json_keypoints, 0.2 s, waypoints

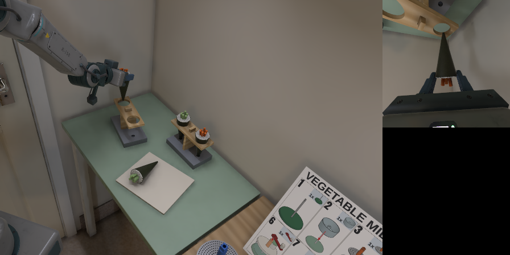R 702 -47 222, 88 -12 -46, 13 99 0, 50. Base. Camera -149 -454 820, 75 12 -66, 27 -95 13
{"arm": {"points": [596.7, -32.9, 277.7, 697.7, -81.4, 222.4, 706.7, -12.1, 222.2]}, "base": [0.0, 0.0, 0.000]}

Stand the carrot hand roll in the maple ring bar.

{"arm": {"points": [592.1, -32.7, 244.9, 694.6, -81.1, 192.9, 703.5, -13.3, 192.1]}}
